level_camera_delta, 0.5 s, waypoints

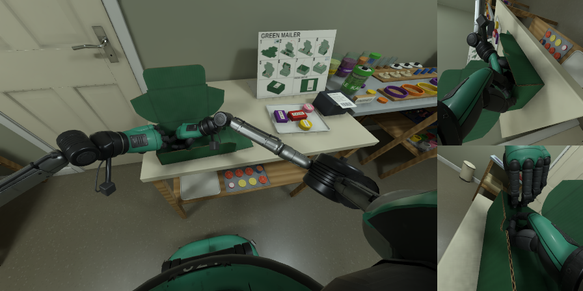R -138 478 348, -34 94 -3, -94 -34 6, 0, tips 33 78 95, 28 108 122, 5 40 64, -10 38 59, -22 37 55. L -203 407 314, -12 78 61, -97 5 -25, 5, tips 14 -37 124, 21 -56 125, 4 -57 125, -13 -51 122, -27 -53 109. Base. Head -11 45. Camera 478, 2 79 61, 100 -3 0

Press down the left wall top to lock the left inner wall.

R499501500500500500500t500499500i500505498m500499500r500500500l500500500 L498520499499497500495t504487496i499505498m500505498r500501500l500500500 B500500500
